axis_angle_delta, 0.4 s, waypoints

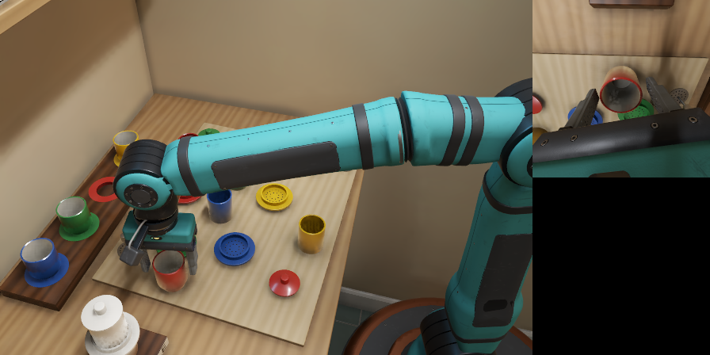R 559 331 64, -1 0 -100, 87 50 -1, 76. Camera 125 653 768, 41 -60 -69, -83 -56 0

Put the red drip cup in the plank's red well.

position: 0.0 0.0 0.0; rotation: 0.53 -0.85 0.00 0.4; gripper: 5.1
